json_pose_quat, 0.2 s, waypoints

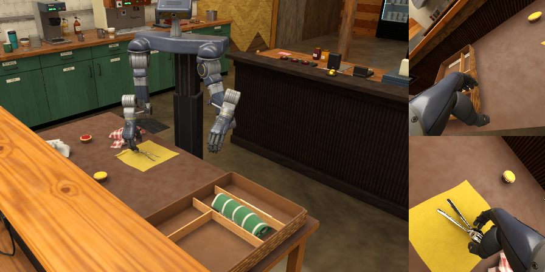R 370 -83 56, -40 13 -91, 92 2 -40, 41, tips 15 21 124, 24 77 125, 7 76 125, -10 40 65, -21 39 59. L 448 383 173, 0 0 -100, -98 18 0, 75, tips 16 -2 124, 21 -92 125, 4 -92 125, -12 -93 121, -28 -94 108. Base. Camera 1871 869 964, -84 -32 -44, -36 93 0
{"right": {"position": [0.370, -0.083, 0.056], "rotation": [0.190, -0.693, -0.689, 0.097], "gripper": 0.041, "thumb": [0.015, 0.021, 0.124], "index": [0.024, 0.077, 0.125], "middle": [0.007, 0.076, 0.125], "ring": [-0.010, 0.040, 0.065], "little": [-0.021, 0.039, 0.059]}, "left": {"position": [0.448, 0.383, 0.173], "rotation": [0.001, 0.641, -0.767, -0.001], "gripper": 0.075, "thumb": [0.016, -0.002, 0.124], "index": [0.021, -0.092, 0.125], "middle": [0.004, -0.092, 0.125], "ring": [-0.012, -0.093, 0.121], "little": [-0.028, -0.094, 0.108]}, "base": [0.000, 0.000, 0.000]}

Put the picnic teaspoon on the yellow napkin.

{"right": {"position": [0.377, -0.092, 0.068], "rotation": [0.146, -0.727, -0.666, 0.075], "gripper": 0.037, "index": [0.024, 0.073, 0.126], "middle": [0.006, 0.073, 0.125]}, "left": {"gripper": 0.076, "index": [0.022, -0.093, 0.125], "middle": [0.004, -0.093, 0.125]}}
